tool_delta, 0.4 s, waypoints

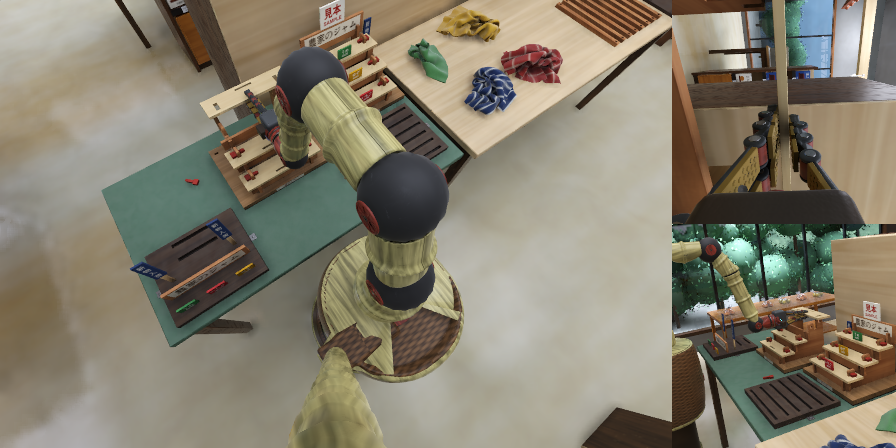R -281 711 721, -57 0 82, 0 -100 0, 9. Base. Camera 911, 0 93 36, 100 0 0

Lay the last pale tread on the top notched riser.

R501490503499501500491 B500500500
